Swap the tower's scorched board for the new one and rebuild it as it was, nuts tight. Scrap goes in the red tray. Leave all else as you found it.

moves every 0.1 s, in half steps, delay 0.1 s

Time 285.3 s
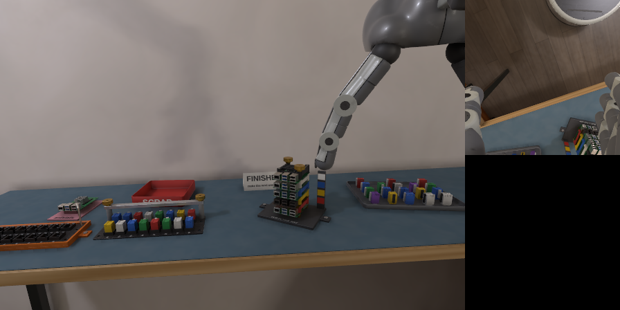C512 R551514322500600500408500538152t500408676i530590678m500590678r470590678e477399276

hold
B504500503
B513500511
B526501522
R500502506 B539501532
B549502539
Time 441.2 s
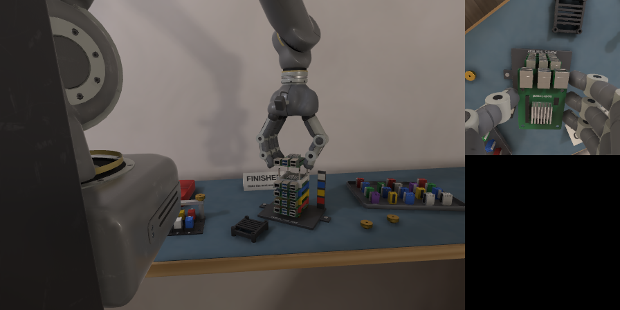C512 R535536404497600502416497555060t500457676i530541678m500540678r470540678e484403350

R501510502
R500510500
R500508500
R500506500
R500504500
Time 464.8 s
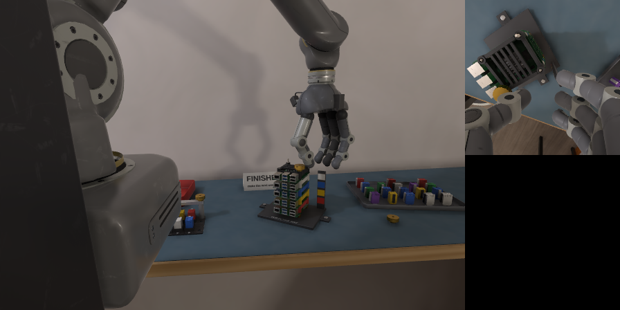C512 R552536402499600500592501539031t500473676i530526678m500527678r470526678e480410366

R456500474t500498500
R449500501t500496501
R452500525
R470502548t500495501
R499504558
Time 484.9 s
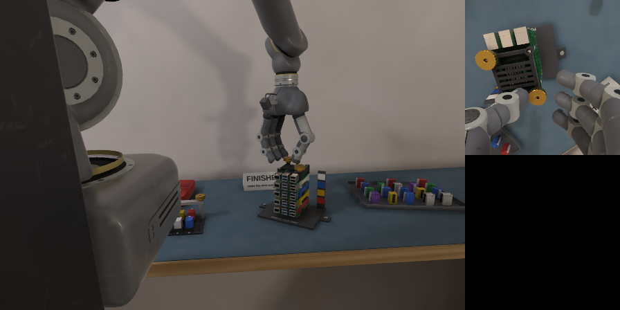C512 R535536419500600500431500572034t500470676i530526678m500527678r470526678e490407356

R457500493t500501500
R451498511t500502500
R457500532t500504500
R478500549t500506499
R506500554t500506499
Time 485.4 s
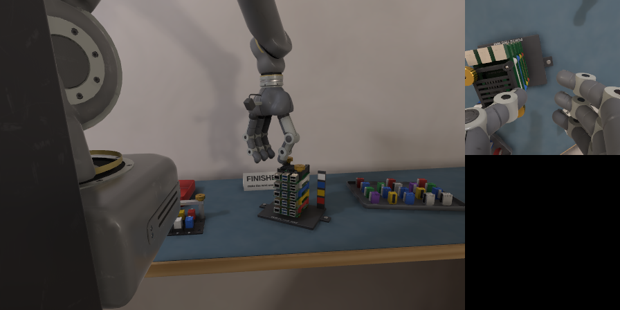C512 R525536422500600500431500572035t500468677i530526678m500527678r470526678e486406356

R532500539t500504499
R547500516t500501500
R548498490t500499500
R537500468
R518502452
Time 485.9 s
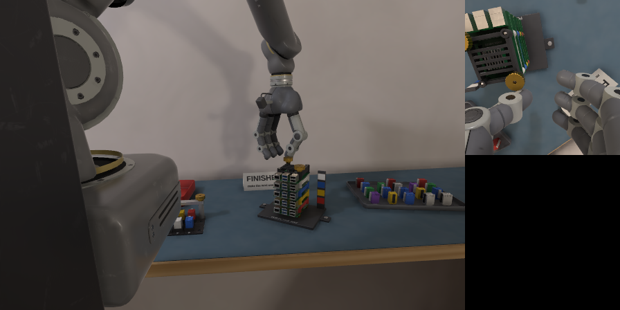C512 R535536428500600500431500572028t500475675i530526678m500527678r470526678e490410361

R494500446500500500500t500495501
R464502458
R448500482t500498500
R447500512
R456500535t500502499
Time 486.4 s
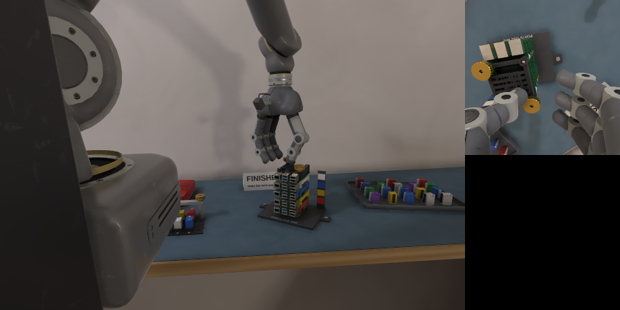C512 R530536418500600500431500572036t500467677i530526678m500527678r470526678e488406355

R477500550t500505499
R503500557t500508499
R535500544t500507499
R550502517
R547500488t500501500
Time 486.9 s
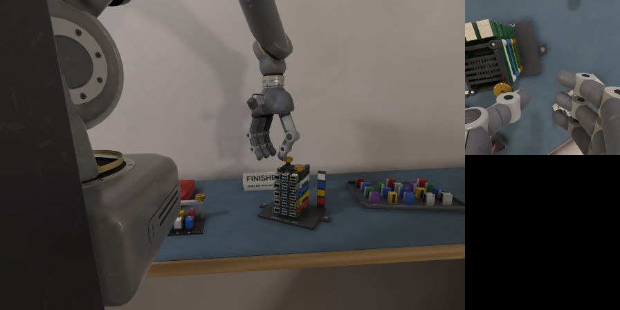C512 R530536429500600499431500572031t500472675i530526678m500527678r470526678e488409361

R535498469t500499500
R516500453t500496501
R494500446t500493502
R485502461t500492502
Rt500495502
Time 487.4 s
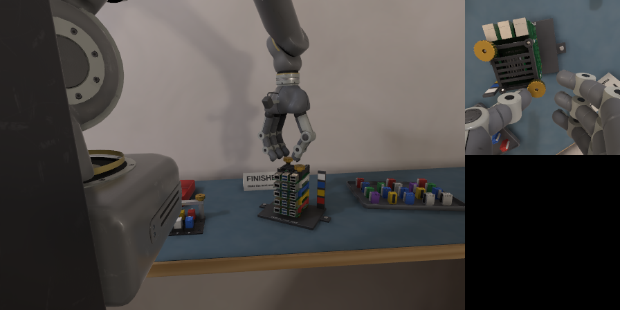C512 R536536420500600500430500572032t500472676i530526678m500527678r470526678e490408357

Rt500497501
hold
R499500498t500501500i500496500m500496500r500497501
R506500493t500502499i500495500m500490500r500491500
R511500489i500495500m500494500r500494500
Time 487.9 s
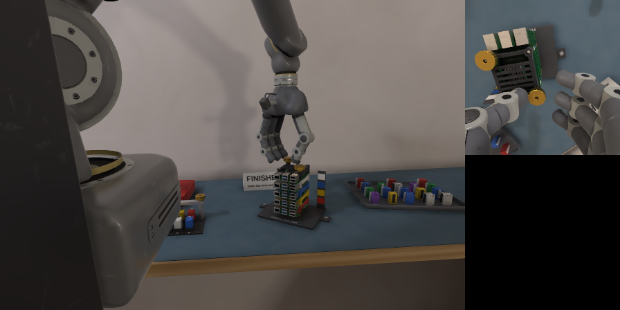C512 R535536419500600500430500572033t500468677i530525678m500525678r470525678e490407356

R509500490i500495500m500495500r500494500
Ri500495500m500499500r500496500
Ri500499500m500499500r500501500
R500500500500508500500t500504499i500499499m500497499r500499499
R500500500500544500500t500510497i500498498m500494498r500497498
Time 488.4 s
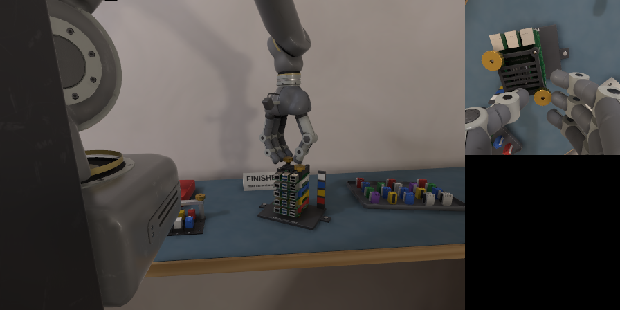C512 R537536418500600500431500572028t500470676i530519678m500521679r470518678e490407355

R499500498500584500500t500515495i500495498m500491497r500494498
R500500500500602500500t500513496i500495498m500491497r500494498
R502500499499606498500t500510497i500495499m500490497r500495499
R502500499499606498500i500496499m500489497r500496499
R500500500500606500500m500488497
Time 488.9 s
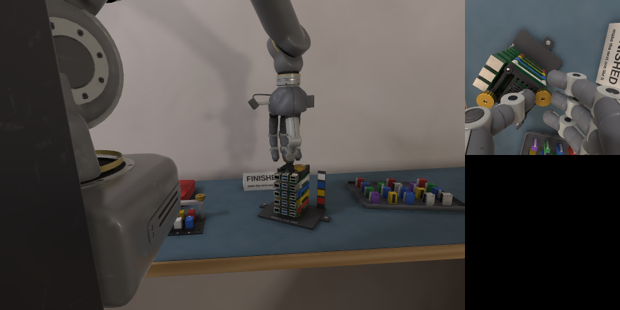C512 R536536418500600500508500600019t500479674i530514676m500521678r470512676e486407358

R500500500500606500500t500509497i500498500m500487496r500498500
R502500499500606500500i500498500r500498500
R500500500499606498500
R500500500499608498500m500486496
R502500499500610500500t500510497i500499500r500499500
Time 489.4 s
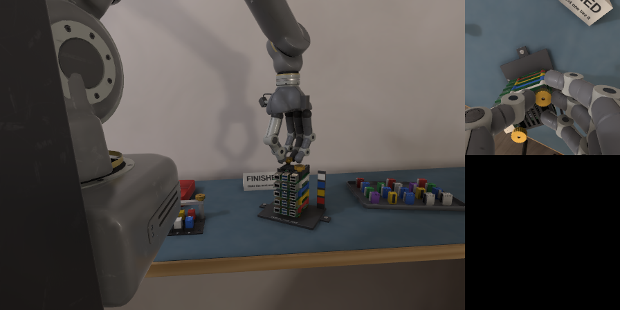C512 R536536418500600500589500546019t500479674i530511675m500521679r470509675e480407363

R502500499500612500500
R500500500500612500500
R500500500500610500500
R499500498500610500500
R499500498500614500500
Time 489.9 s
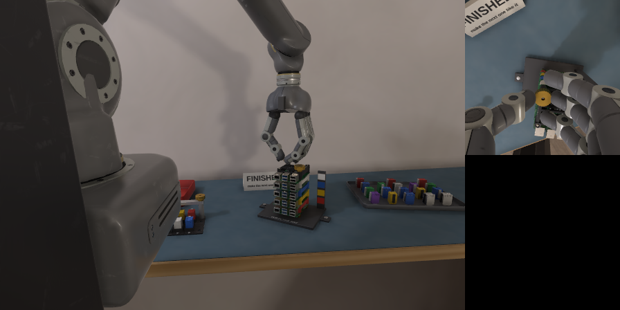C512 R536536418500600500583500445018t500479674i530510675m500521679r470508675e473409369

R500500500500616500500
R500500500498616501500t500511497i500499500m500485495r500499500
R500500500498616501500
R498502501499616498500
R500502500499616498500i500498500m500483495r500498500
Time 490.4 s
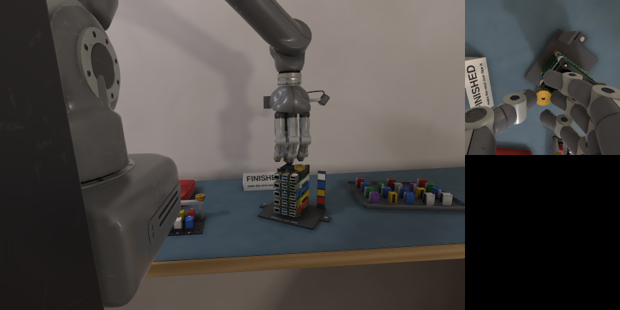C512 R537536418500600500488500401016t500481674i530509675m500521679r470508675e464414378

R498502501500616500500
R500504500500616500500
R498504501500616500500m500484495
R498504501498612501500t500506498i500501500m500485495r500501500
R498504501498572501500t500505499i500502501m500486495r500502501
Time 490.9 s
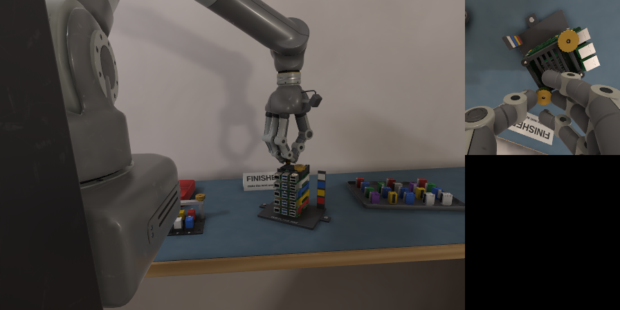C512 R537536418500600500406500467016t500481674i530508675m500521680r470506675e453423388

R499504503500526500500t500503499
Ri500502501m500487496r500502501
R500504500t500503499r500502501
Rt500502500m500490497
R501502502t500501500m500496499r500500499
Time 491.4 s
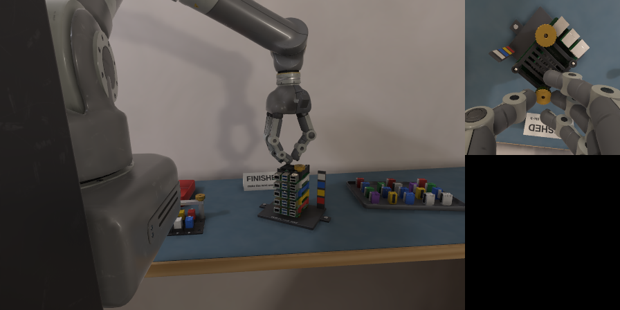C512 R537536418500600500401500488017t500480675i530510676m500521680r470509676e449428392

Rt500499500m500501500r500500499e498508507
Rt500498500i500502500m500502500r500501500
R500500500t500497500i500503500m500503500r500503501
R499490498t500496500i500505500m500504500r500505501e493508505
R499476498500498500500t500488500i500516501m500510498r500518501e483512507
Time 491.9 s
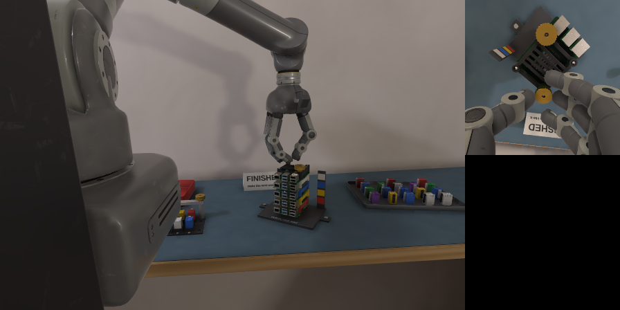C512 R537535418500600500401500488023t500478675i530512676m500524680r470510676e449429392

R492456490500482500500t500480500i500524501m500516498r500523501e480494493
R484440476500460500500t500481500i500524501m500515498r500525501e482460466
R471434458500440500500t500488501i500517501m500510499r500518501e485428433
R460436442498424501500e486410404
R456444436498422501500m500501500
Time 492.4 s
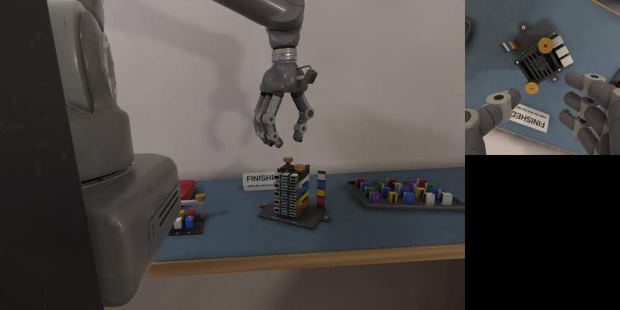C512 R532521411501600501411501454059t500458676i530538678m500540678r470537678e443421385

R456452438498430501500
R465466449498446501500
R475480465498466501500
R486492482498484501500
hold
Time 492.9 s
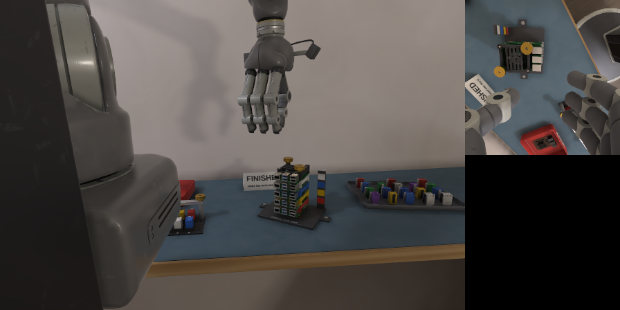C512 R523512398501600501445501417060t500457676i530540678m500541678r470540678e441403359

hold
hold
R500498500
hold
hold
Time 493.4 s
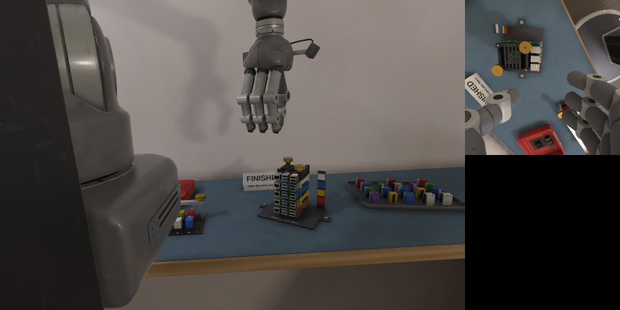C512 R522511398500600500445500416060t500457676i530540678m500541678r470540678e441402358

hold
hold
hold
hold
hold
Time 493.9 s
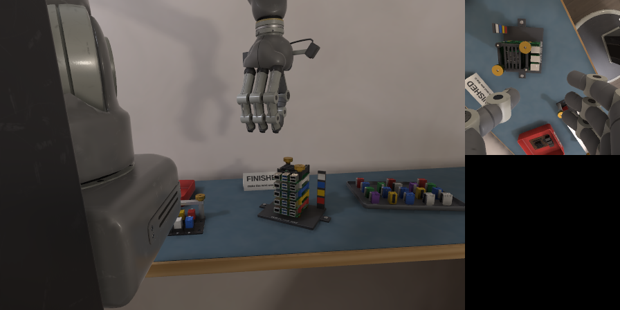C512 R522511398500600500445500416060t500457676i530540678m500541678r470540678e441402358

hold
hold
hold
hold
hold
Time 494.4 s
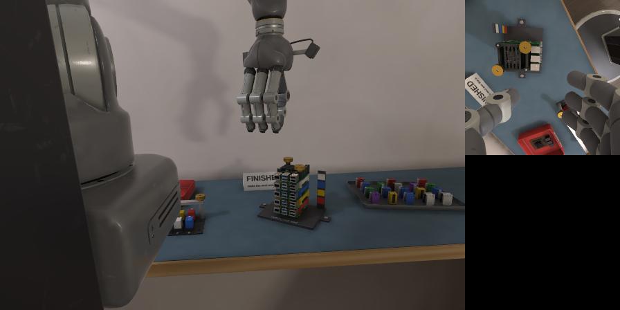C512 R522511398500600500445500416060t500457676i530540678m500541678r470540678e441402358

done
